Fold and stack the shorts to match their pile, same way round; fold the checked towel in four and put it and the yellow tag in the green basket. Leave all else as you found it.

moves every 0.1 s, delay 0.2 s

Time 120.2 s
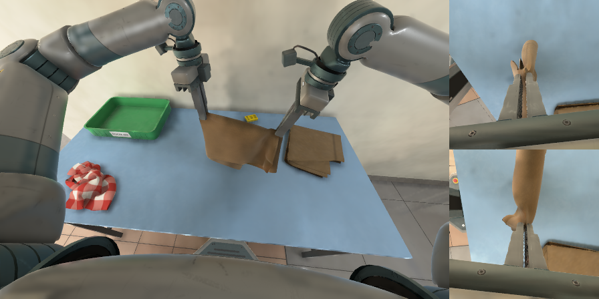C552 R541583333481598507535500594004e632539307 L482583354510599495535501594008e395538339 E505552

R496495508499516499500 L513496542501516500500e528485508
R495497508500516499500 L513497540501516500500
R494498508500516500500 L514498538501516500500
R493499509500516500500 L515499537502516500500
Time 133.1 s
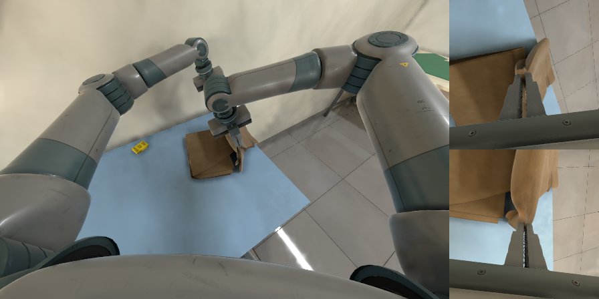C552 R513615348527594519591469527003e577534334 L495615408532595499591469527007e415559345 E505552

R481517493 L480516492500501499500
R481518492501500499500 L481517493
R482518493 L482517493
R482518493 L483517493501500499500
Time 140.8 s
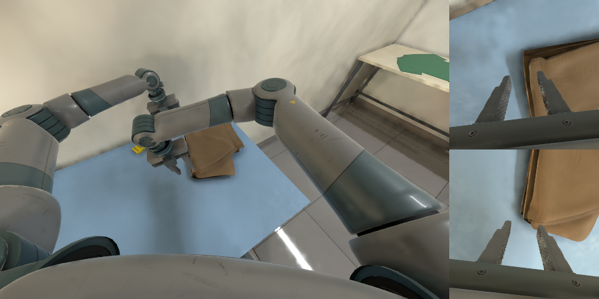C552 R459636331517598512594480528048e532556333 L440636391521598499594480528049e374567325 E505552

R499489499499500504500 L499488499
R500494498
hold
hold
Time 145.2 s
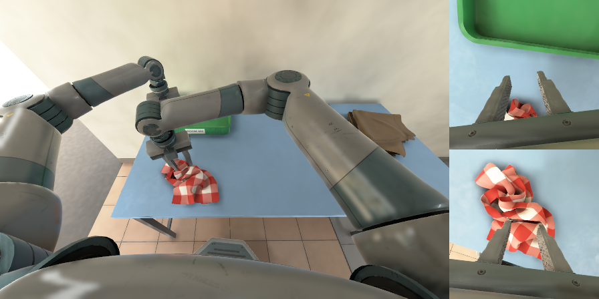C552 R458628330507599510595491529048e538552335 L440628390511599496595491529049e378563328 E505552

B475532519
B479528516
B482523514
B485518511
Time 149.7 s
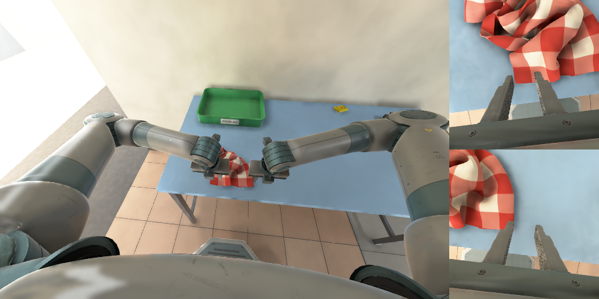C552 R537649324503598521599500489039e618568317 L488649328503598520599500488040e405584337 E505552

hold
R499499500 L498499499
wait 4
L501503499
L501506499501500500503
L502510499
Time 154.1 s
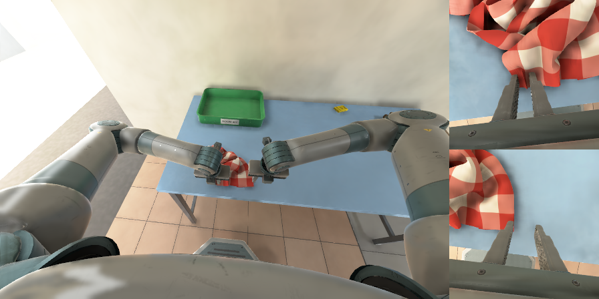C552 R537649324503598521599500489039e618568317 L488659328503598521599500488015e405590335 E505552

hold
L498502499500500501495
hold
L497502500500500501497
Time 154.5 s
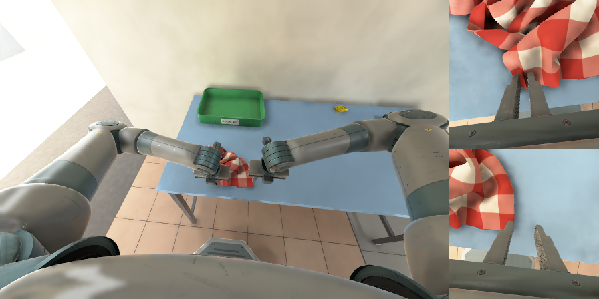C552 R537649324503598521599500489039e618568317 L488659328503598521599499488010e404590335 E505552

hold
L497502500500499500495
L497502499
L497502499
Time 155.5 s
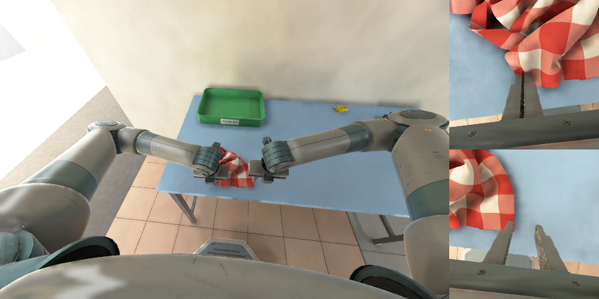C552 R537649324503598521599500489039e618568317 L487659329503598521599500489002e403590334 E505552

L501480499497500500500
L502477499497500500500
L502475499497500500500
L502472499497500501500
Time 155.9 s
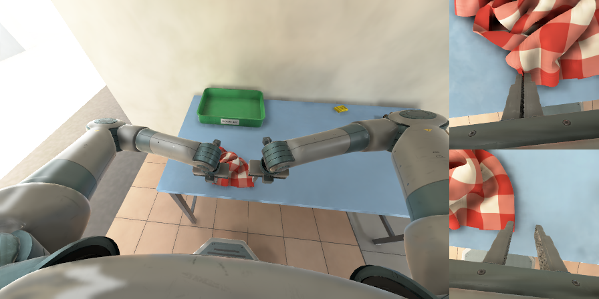C552 R537649324503598521599500489039e618568317 L487656328502598519599500489002e404588335 E505552

L502470499496500501500e504477510
L502468498495500501500e503478509
L502466499495500500500e502476508
L502464499495500500500
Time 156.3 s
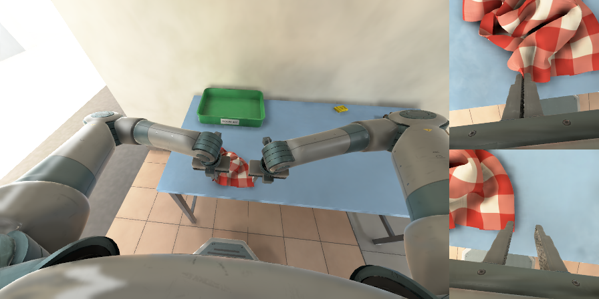C552 R537649324503598521599500489039e618568317 L488647328501599515599500489002e405582338 E505552

L501462499495500501500
L501461499495500501500
L501459500495500501500
L501457500494500501500
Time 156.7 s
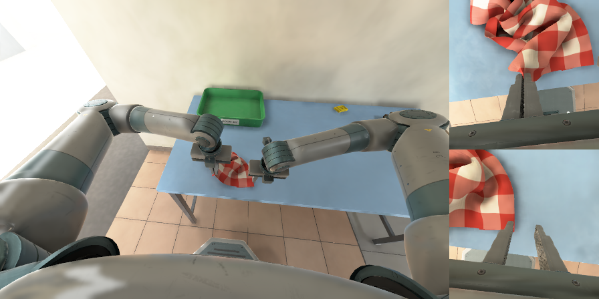C552 R537648324503598521599500489039e618568317 L489635328501600509599500489002e406574341 E505552

L501454500494500501500
L500449501493500501500e501458506
L500445501493500500500e499448503
L500444502493500500500e499450503
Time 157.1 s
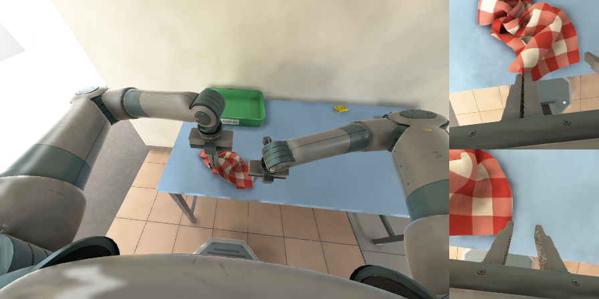C552 R537649324503598521599500489039e618568317 L489622328500600503599500489002e407564343 E505552

Re500498500 L500445501493500500500e501459501
L500455500493500501500e501470500
L499463500493500501500e501472499
L495476500494500501500e495477497
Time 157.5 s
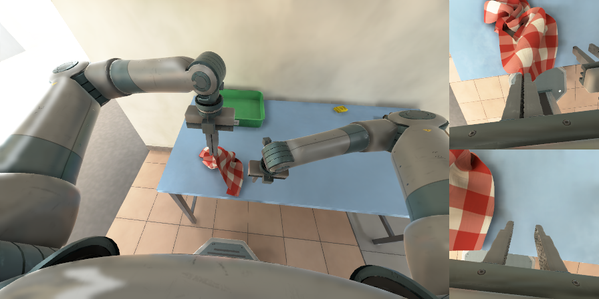C552 R537649324503598521599500489039e618568317 L489602329500600494599500489002e407548344 E505552

L488487499e487485495
L473496499498500500500e471493489
L459500500e460500484
L453502501
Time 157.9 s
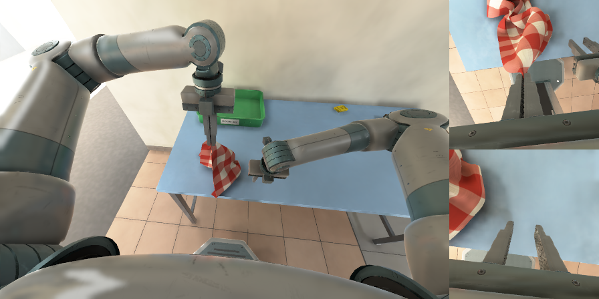C552 R537648324503598521599500489039e618567317 L488592330498599487599500489002e405539343 E505552

L454503501
L461506500
L467510499
L473516499
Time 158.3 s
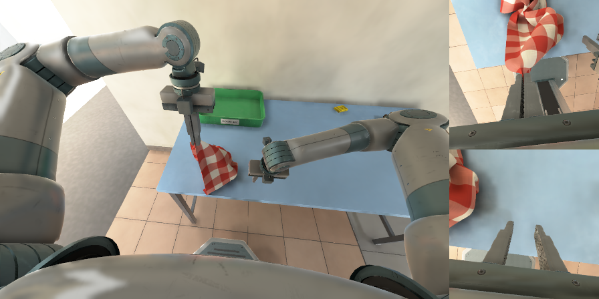C552 R537649324503598521599500489039e618568317 L474592330499599486599499489002e391539337 E505552

L475521499
L478524499
L480526499
L483527499
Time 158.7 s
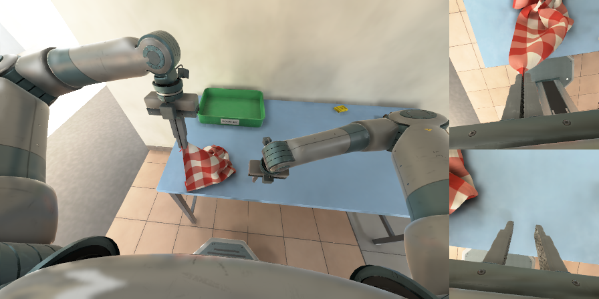C552 R537649324503598521599500489039e618568317 L464596330499599486599500489002e381543332 E505552

L485527499
L487526499
L489525499
L491522499
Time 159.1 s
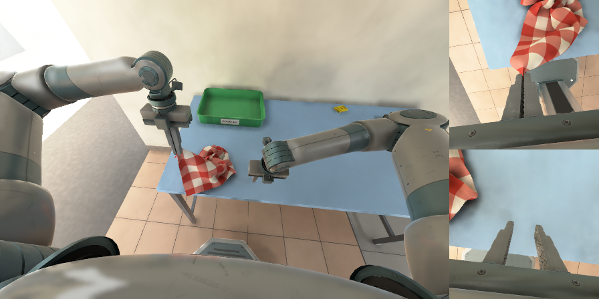C552 R537649324503598521599500489039e618568317 L458606331499599486599500489002e375549328 E505552

L493519498
L496512499
hold
hold
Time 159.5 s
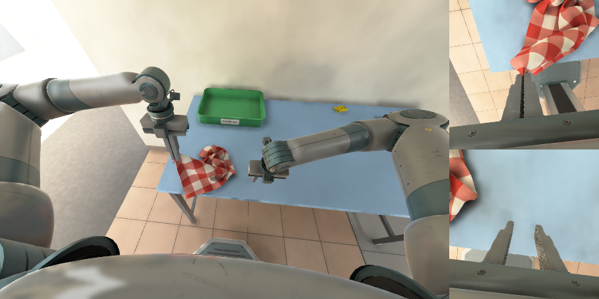C552 R537649324503598521599500489039e618568317 L453615331499599486599500489002e371554325 E505552

hold
hold
hold
hold
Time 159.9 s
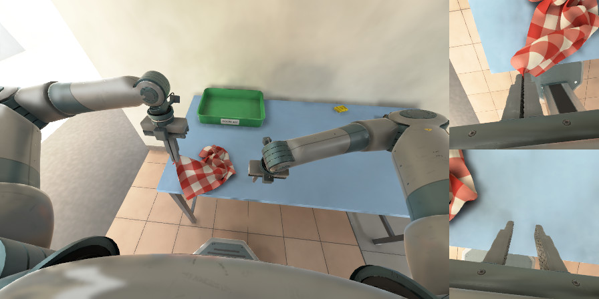C552 R537649324503598521599500489039e618568317 L453617331498599486599500489002e371555324 E505552

L501498499
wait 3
L502494500
L504489501
L506482503
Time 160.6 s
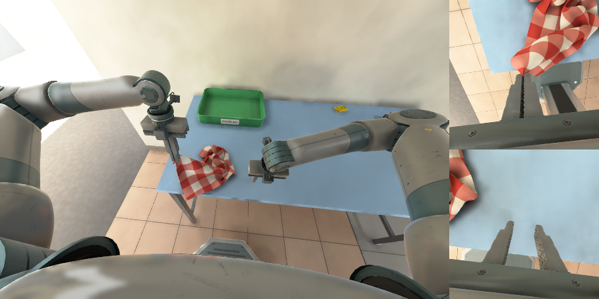C552 R537649324503598521599500489039e618568317 L453616331499599486599500489002e371555324 E505552

L507479503
L509474505
L510471506
L512469507
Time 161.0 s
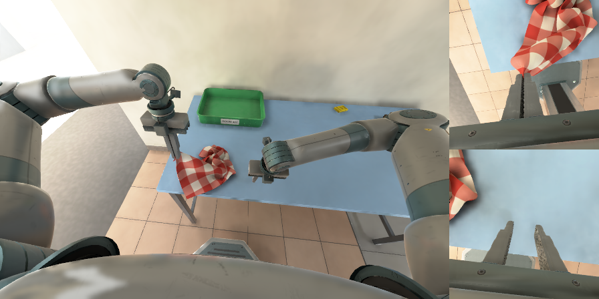C552 R537649324503598521599500489039e618568317 L454613331499599486599500488002e373553326 E505552

L512467508
L514465509
L515464510
L516464510e518473510
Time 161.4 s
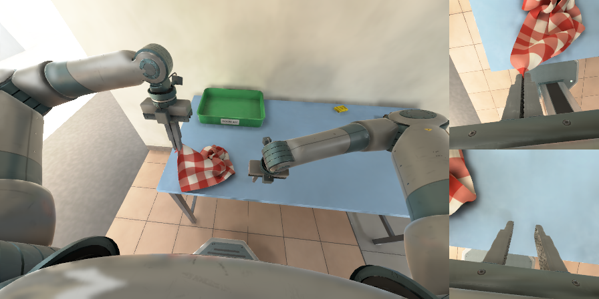C552 R537649324503598521599500489039e618568317 L458602334498599486599500489002e377547329 E505552

L517463511e518465508
L517463512e519464507
L518464512e519470507
L518465513e522472507
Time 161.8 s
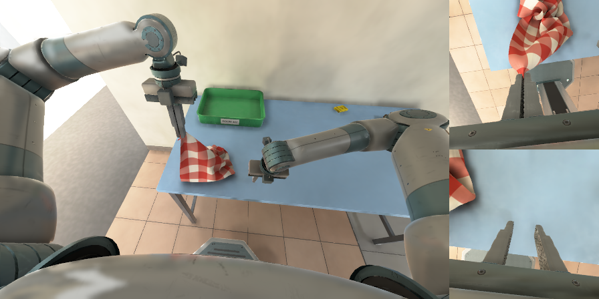C552 R537649324503598521599500489039e618568317 L463591338498599486599500488002e383538332 E505552

L518466513e521467504
L518467514e522469504
L518469513e522473504
L518471512e522475503
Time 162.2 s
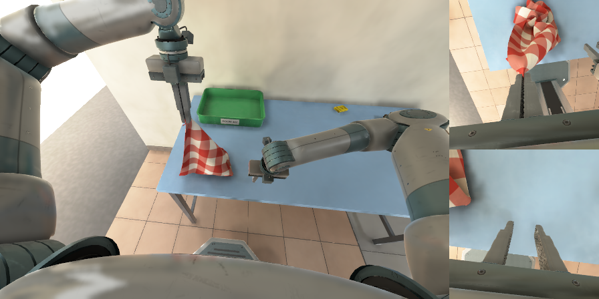C552 R537648324503598521599500489039e618568317 L470577343498599486599500488002e389527334 E505552

L517473512e521473501
L515476511e520476501
L514479510e518483502
L511483508
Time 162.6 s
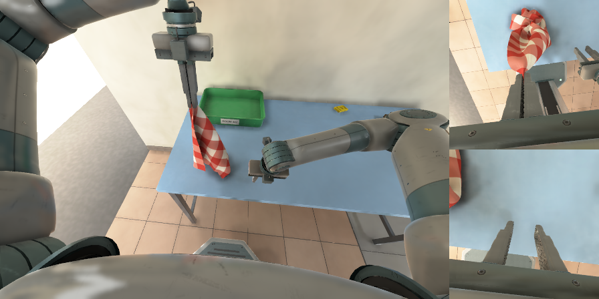C552 R537648324503598521599500489039e618567317 L476567348498599486599500488002e396517335 E505552

L509486507
L506490504
hold
hold
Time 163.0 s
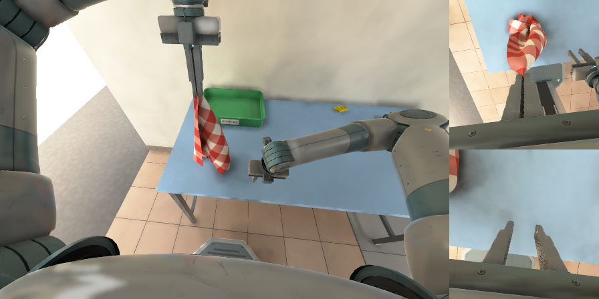C552 R537649324503598521599500489039e618568317 L480561351498599486599500488002e402512335 E505552

hold
hold
hold
hold
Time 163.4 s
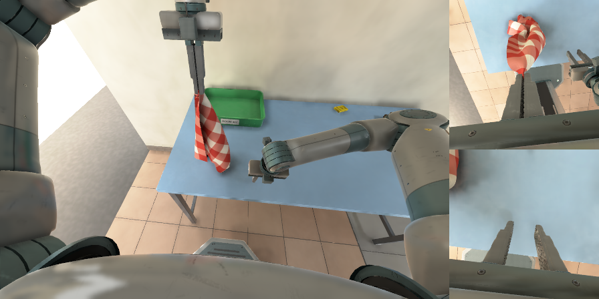C552 R537649324503598521599500489039e618568317 L481560352498599486599500489002e403511335 E505552

L499500499
hold
hold
hold
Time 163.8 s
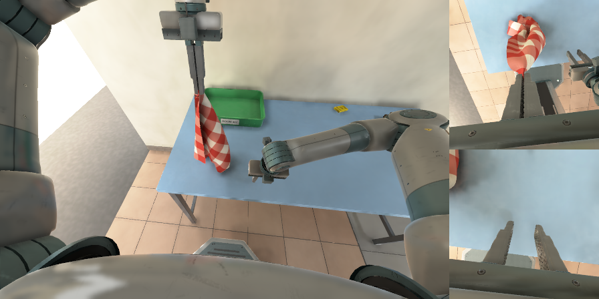C552 R537649324503598521599500489039e618568317 L481560352498599486599500489002e403511335 E505552

hold
hold
hold
hold
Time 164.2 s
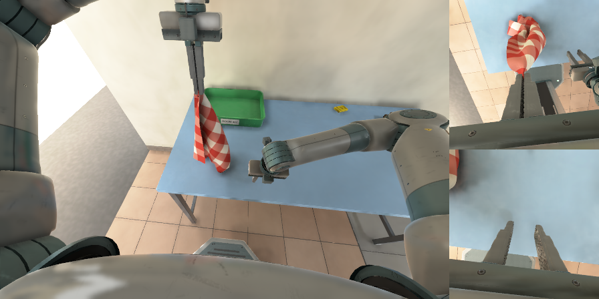C552 R537649324503598521599500489039e618568317 L481560352498599486599500489002e403511335 E505552

hold
R498498498499502502500
R496497497498504504500
R495495497497506506500
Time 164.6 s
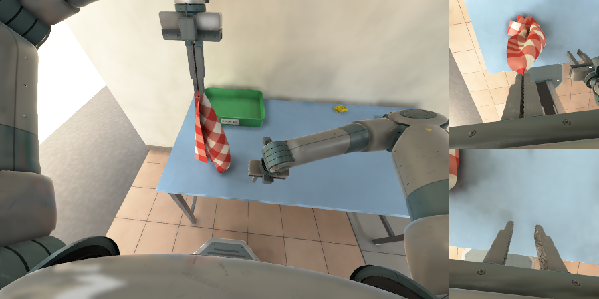C552 R537649324503598521599500489039e618568317 L481560352498599486599500489002e403511335 E505552

R494495496497506507500
R493494496496507509500
R492493495496508510500
R491493495495509510500
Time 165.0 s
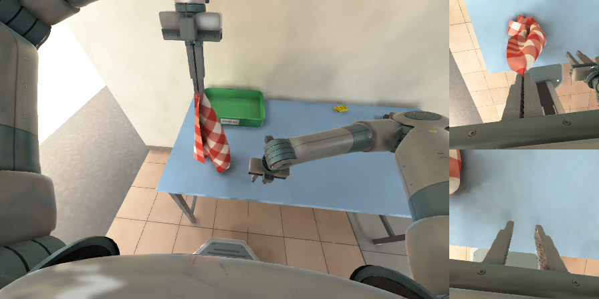C552 R536648324499598518599504484039e620568315 L481560352498599486599500489002e403511335 E505552

R490492496495509511500
R488492496495510512500
R488491496495511513500
R487491496494512513500
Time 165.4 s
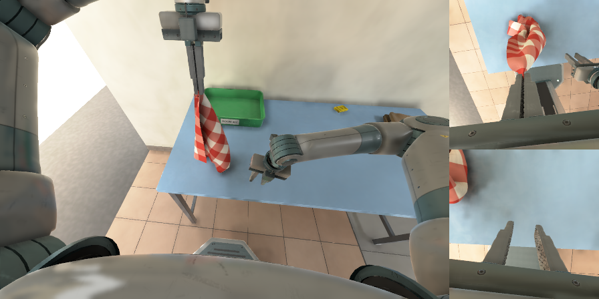C552 R532645322488598513595515473039e624569312 L481560352498599486599500489002e402511335 E505552

R487491497494512514500
R485491497493512515500
R485491497493513515500
R484491497493513516500
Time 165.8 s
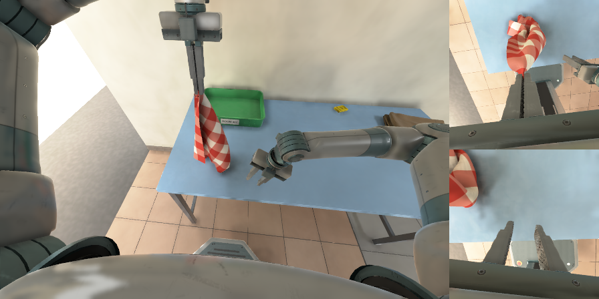C552 R528642321474596509587527459039e629571307 L481560352498599486599500489002e402511335 E505552

R484491497493514516500e513509483
R483491498493514517500
R483490499493514517500
R482491499492514517500
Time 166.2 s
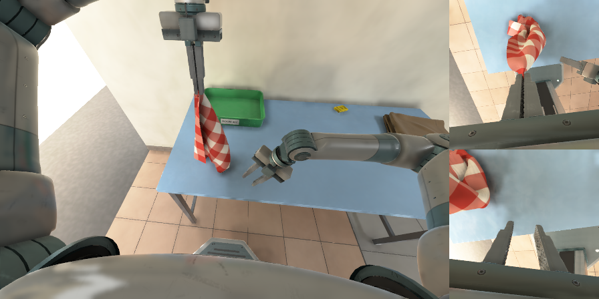C552 R523640321458591507573538444039e634575301 L481560352498599486599500489002e402511335 E505552

R482492499492514517497
R481492500492515518500
R482492501493515518500
R482492501493515518500
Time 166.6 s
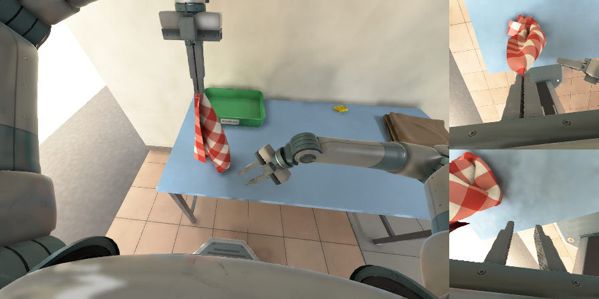C552 R518637321444583507557544431038e638579295 L481560352498599486599500489002e402511335 E505552

R482492501492515517500
R482493502492515517500
R482493503492515517500
R482494502493515518500
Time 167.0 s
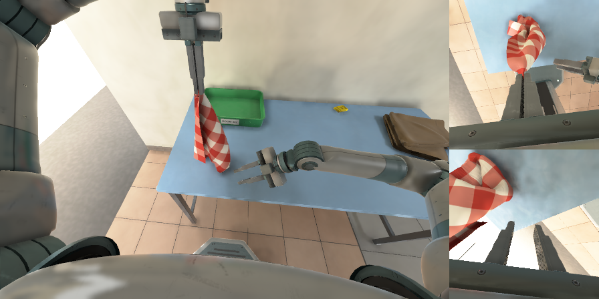C552 R511634321428569512531547417036e640586288 L481560352498599486599500489002e402511335 E505552

R483494502493515517500
R484494502493515517500
R484495503493514517500
R484496504493514517500e486544469
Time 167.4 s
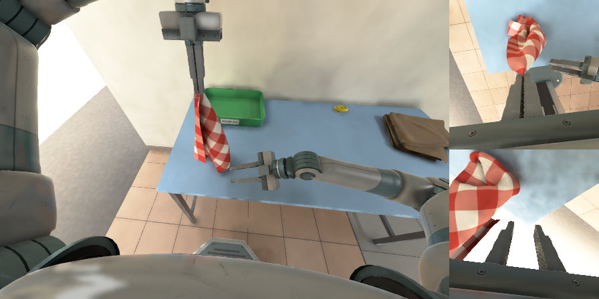C552 R505632323419554520506542410036e640596281 L481560352498599486599500489002e402511335 E505552

R484497505493513516500e481550465
R484497506493513515500e475554462
R485497507494513514500e471552461
R486498508494513514500e468550460
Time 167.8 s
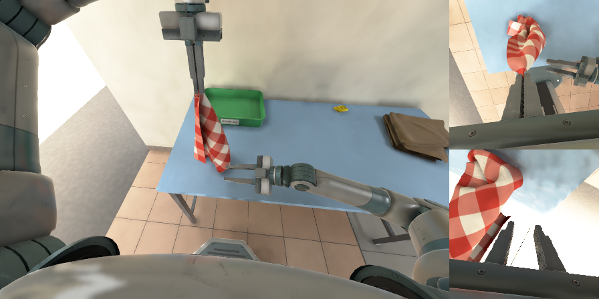C552 R500631324414541529486534407036e636610271 L481560352498599486599500489002e402511336 E505552

R487499508494512513500e465548460
R488499508494512513500e462545460
R489499508495511512500e459541461
R489499508496510511500e458537462
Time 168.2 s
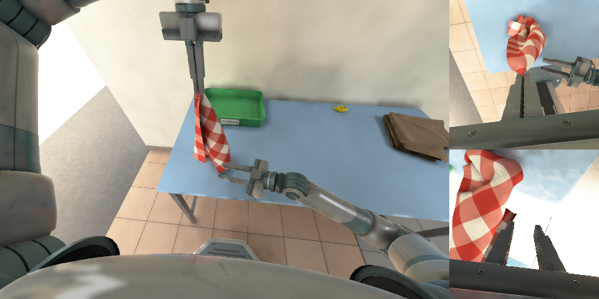C552 R495631327413529539467523408036e625628258 L481560352498599486599500489002e402511336 E505552

R490500507496509510500e457533464
R491500506496509509500e459528468
R492500506496508509500e463523472
R493500505497507508500e466518477
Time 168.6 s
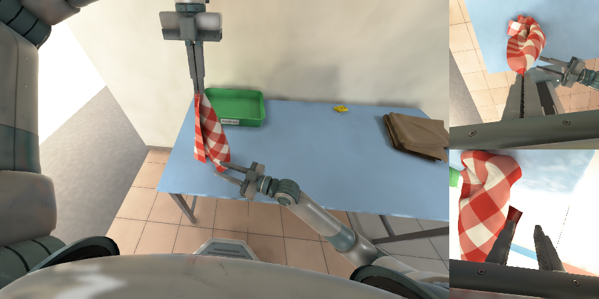C552 R491631330415519549453510413036e611641245 L481560352498599486599500489002e403511336 E505552

R494500504497506506500e471514480
R496500502498504504500e480509487
Re489505494
R500499500
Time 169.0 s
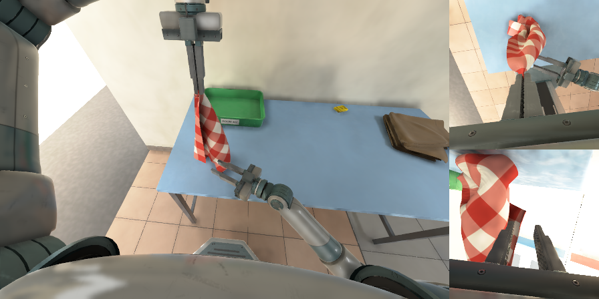C552 R489631333418513555445502417036e600647236 L481560352498599486599500489002e403511336 E505552

hold
hold
R496500501
R493500503e486505501
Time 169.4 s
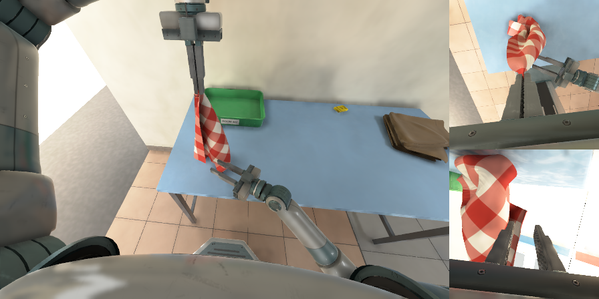C552 R488631333418512556443500418036e597649234 L481560352498599486599500489002e403511336 E505552

R488501506e476508500
R485502508e468510498
R482503509e464511500
R482503510e467509503
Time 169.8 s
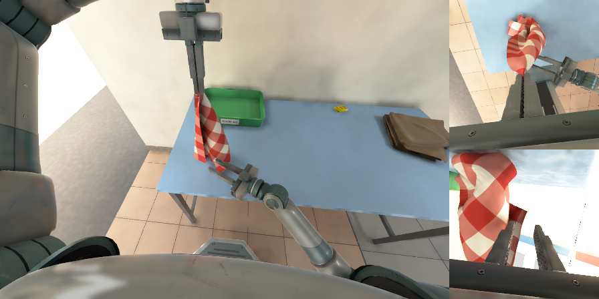C552 R486631335418512556443500418036e593650234 L481560352498599486599500489002e403511336 E505552

R481504510
R481503510
R482503509
R483502509
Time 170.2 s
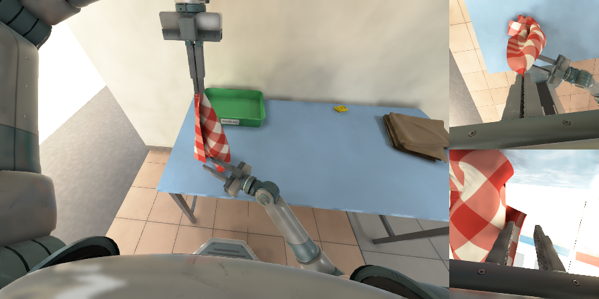C552 R480633338418512556443500418036e582653235 L481560352498599486599500489002e403511336 E505552

R486502507
R488501506
R493501503
hold
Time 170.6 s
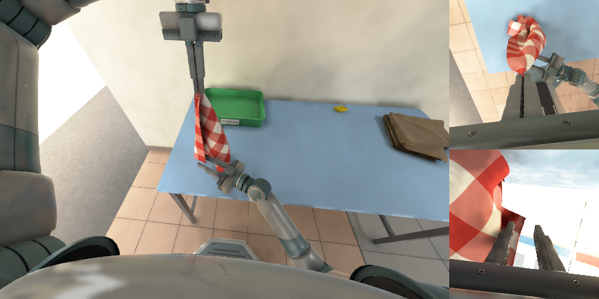C552 R474634342418512556443500418036e576654238 L481560352498599486599500489002e403511336 E505552

hold
R501499499500500500491
hold
hold
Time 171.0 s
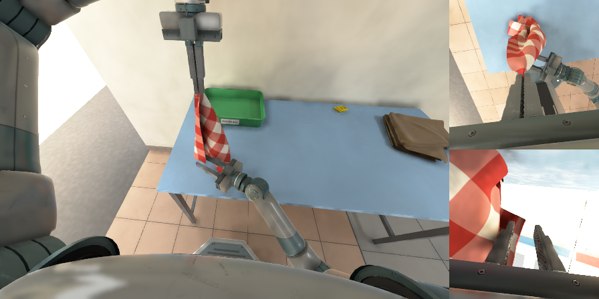C552 R473634342418512556443500418036e574655239 L481560352499599486599500489002e403511336 E505552

R500499499
R500499499501500500491
hold
hold
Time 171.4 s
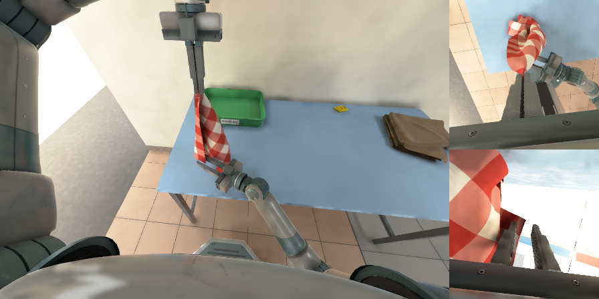C552 R473634342418512556443500418018e574655239 L481560352498599486599500489002e403511336 E505552

hold
R500499499500500500491
hold
R500499500500500500491
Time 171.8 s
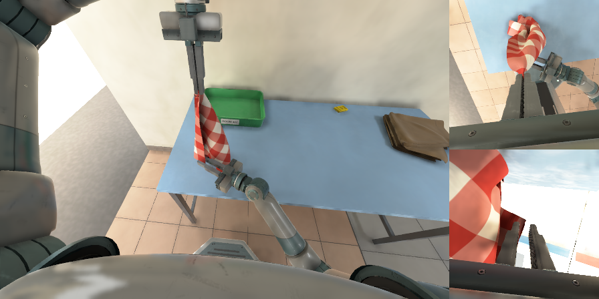C552 R473634342418512556443500418009e574655239 L481560352498599486599500489002e403511336 E505552

hold
hold
hold
R500499499
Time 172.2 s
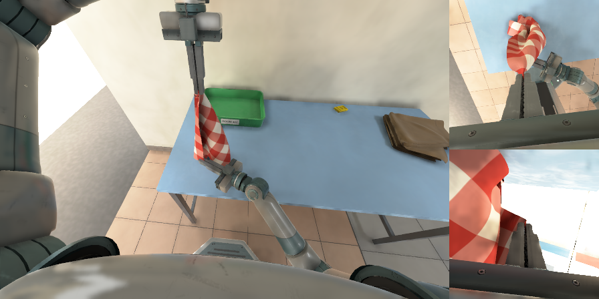C552 R473634343418512556443500418002e574655239 L481560352499599486599500489002e403511336 E505552

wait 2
R504499500499499498500 L499499497
R509499500499498497500 L498498496500499500500
R515498501499497495500 L498498495
R518497502500497494500 L499498495500498500500
R521497503500497493500 L500498495500498500500
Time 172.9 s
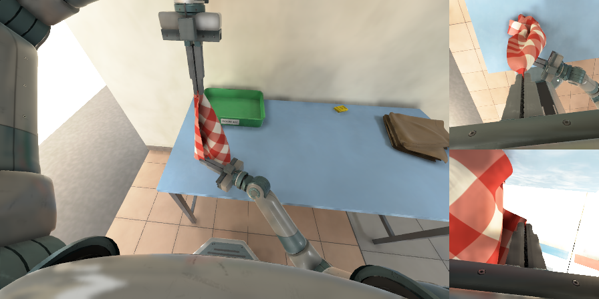C552 R474634343418514556444501417002e575654240 L480560352499599486599500489002e402511336 E505552

R522497503499496492500 L500497495500497500500
R524495503499495491500e531488526 L500497494500497500500
R525494503498495491500e533486529 L500497494500497500500
R528493504499495490500 L500497493500497500500
